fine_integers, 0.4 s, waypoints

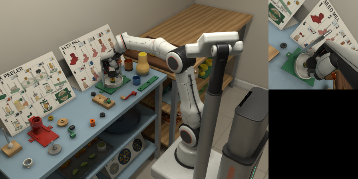R 706 -114 82, -1 -15 -99, 100 2 -2, 33, tips 21 30 177, 21 104 178, 9 64 89, -14 60 80, -31 59 73. Base. Camera -325 853 985, 53 -60 -59, -77 -64 -4
70564,-11398,8208,21250,21753,-1752,3263,2112,2984,17651,2087,10402,17809,887,6353,8876,-1413,6029,7997,-3118,5896,7274,0,0,0

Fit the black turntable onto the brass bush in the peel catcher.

70538,-11203,7936,21280,21710,-1662,1752,2224,4954,17256,2325,8419,17415,889,6359,8874,-1418,5993,8012,-3017,5826,7364,2,89,6
